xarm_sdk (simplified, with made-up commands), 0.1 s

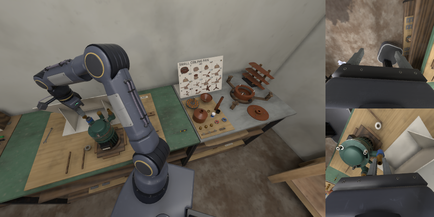R 502 -338 277, 0 1 -100, 97 -25 -1, 15. L 436 400 324, 0 -1 -100, 26 -96 1, 92. Base. Head -76 52. Camera -9 -74 793, 14 -60 -78, -97 -24 0
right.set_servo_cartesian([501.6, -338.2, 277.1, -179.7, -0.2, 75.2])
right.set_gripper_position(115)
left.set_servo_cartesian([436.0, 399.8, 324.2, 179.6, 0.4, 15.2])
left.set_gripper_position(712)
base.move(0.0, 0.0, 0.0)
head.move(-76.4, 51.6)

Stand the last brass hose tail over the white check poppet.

right.set_servo_cartesian([500.7, -342.8, 271.3, -179.7, -0.2, 75.2])
right.set_gripper_position(0)
left.set_servo_cartesian([435.9, 399.7, 324.3, 179.6, 0.4, 15.2])
base.move(0.1, 0.1, 0.0)
